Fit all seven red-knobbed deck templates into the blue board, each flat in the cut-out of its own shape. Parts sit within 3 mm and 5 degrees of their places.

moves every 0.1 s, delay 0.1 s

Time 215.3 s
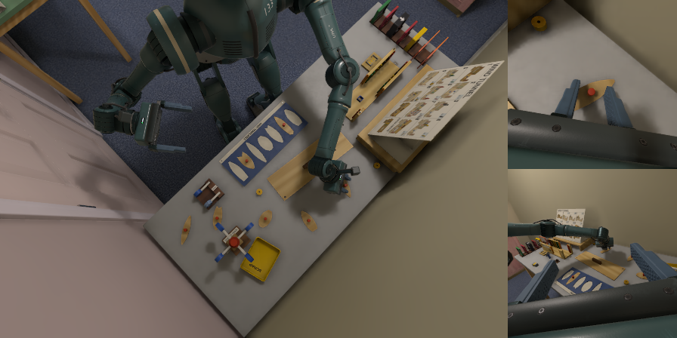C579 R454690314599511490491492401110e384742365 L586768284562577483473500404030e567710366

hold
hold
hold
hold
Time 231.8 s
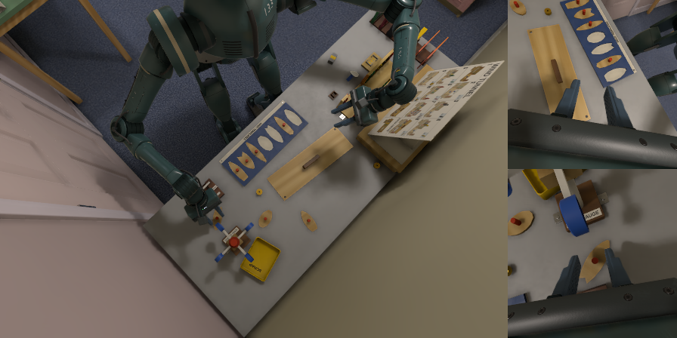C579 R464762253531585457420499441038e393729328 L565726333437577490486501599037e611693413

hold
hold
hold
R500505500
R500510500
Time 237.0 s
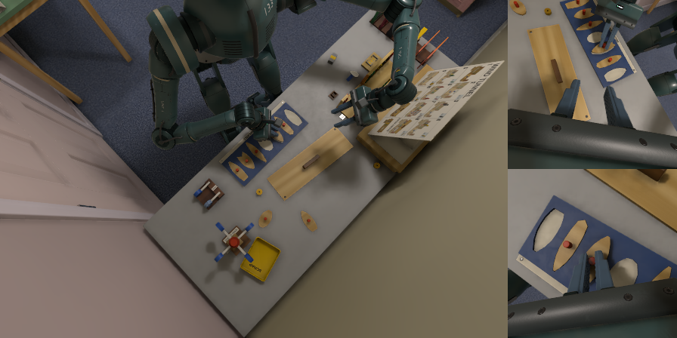C579 R519766335552585498497500400010e421745328 L565726333437577490486501599037e611693413

R500505500
R500505501
R500504501
R500504500
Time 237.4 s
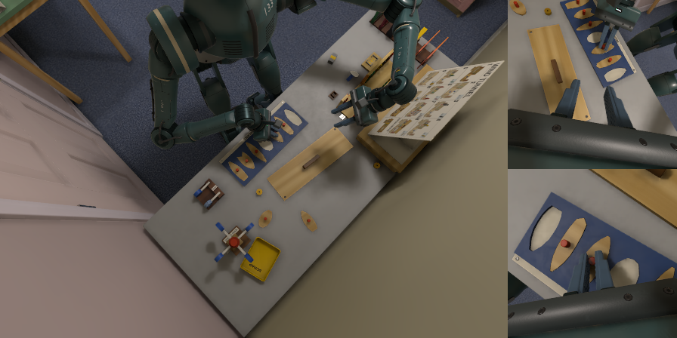C579 R520768335552585498497499400010e420745328 L565726333437577490486501599037e611693413

hold
hold
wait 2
R500501500500500500510
hold
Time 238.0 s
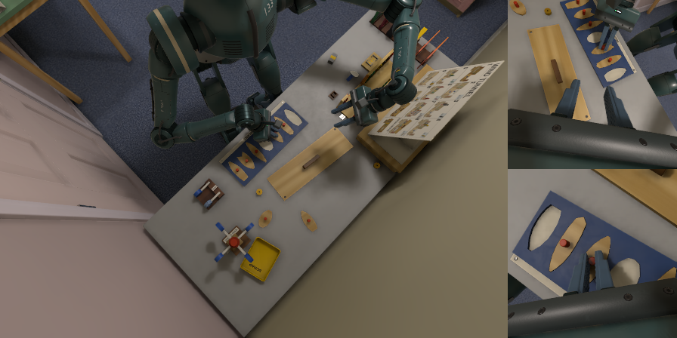C579 R520769335552585498498499400011e420745329 L565726333437577490486501599037e611693413

hold
hold
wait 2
R500494499500500500518
R500487498
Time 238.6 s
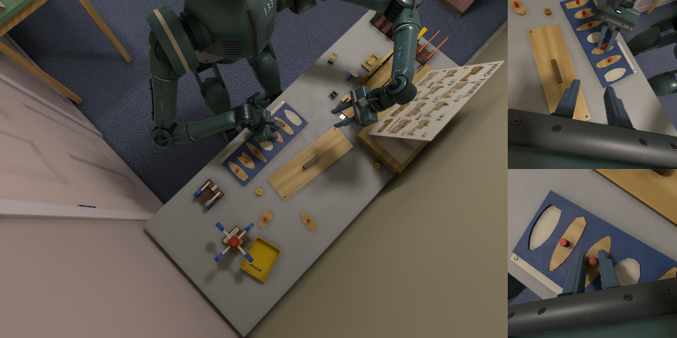C579 R519769335552585498498499400020e420745328 L565726333437577490486501599037e611693413

R503480492500500499500
R507476482500501499500
R513483466500503498500
R518493453500504497500
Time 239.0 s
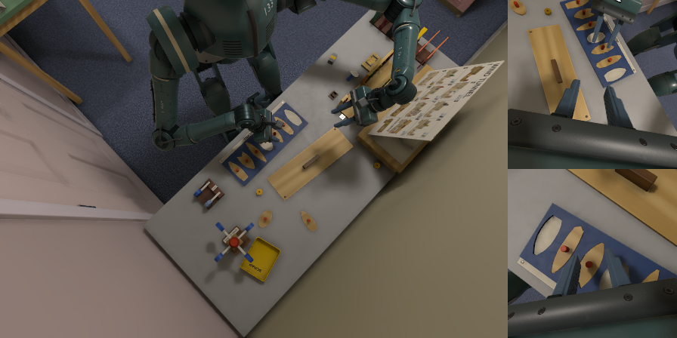C579 R522760329553585497496499400038e424742324 L565726333437577490486501599037e611693413

R520498445499505497500
R521499442499505496500
R522499441500505496500
R522500441499506496500
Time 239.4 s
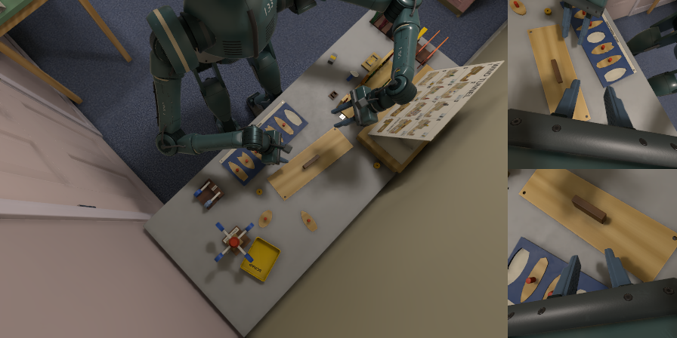C579 R530759304557582493489499401038e430738319 L565726333437577490486501599037e611693413

R522500441499506496500
R522500442499505496500e527491492
R522500442499505497500e531489492
R521500443499506497500e533486492
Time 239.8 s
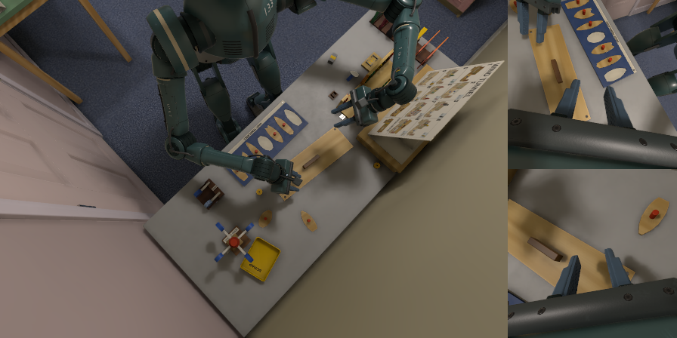C579 R539759281560579488482499402038e439735315 L565726333437577490486501599037e611693413

R521500445498506496500
R519501450498505497500
R514503464499503498500
R508506479499502499500
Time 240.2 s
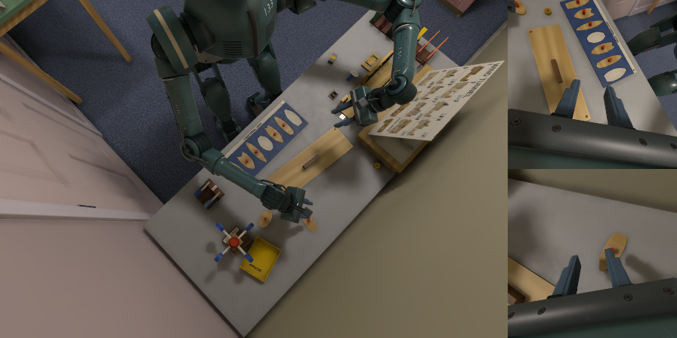C579 R547758257563576482474499404038e454727312 L565726333437577490486501599037e611693413

R503508491
R501507497
R500505500
hold
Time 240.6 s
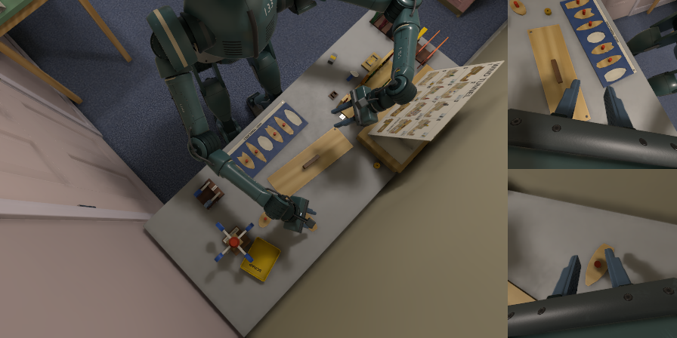C579 R549761251563575481472499404038e459724312 L565726333437577490486501599037e611693413

R500501500
hold
R500501500
R499505499
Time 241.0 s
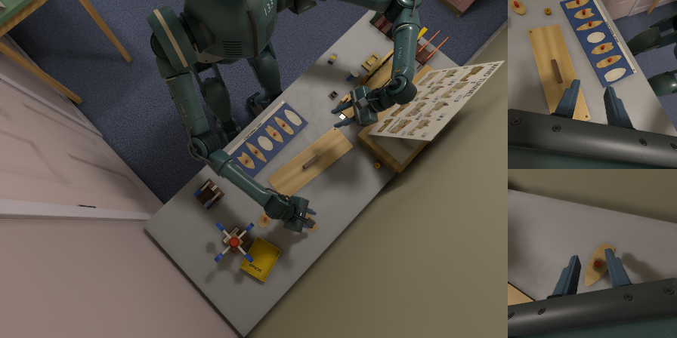C579 R549761251563575480472498404038e459724312 L565726333437577490486501599037e611693413

R499511498
R499515498
R499515498500500500462
R500511499
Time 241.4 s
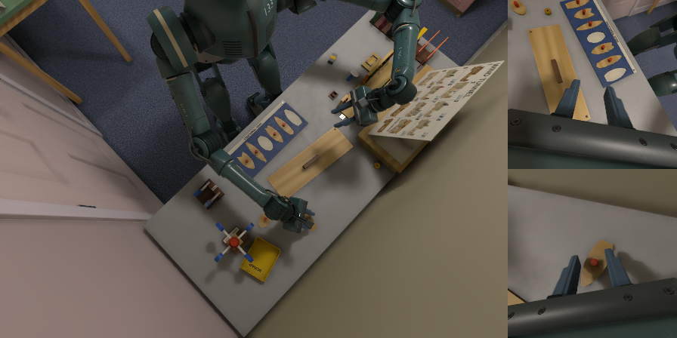C579 R549766250563575480472498404038e459725313 L565726333437577490486501599037e611693413

R500507500
hold
hold
R500501500
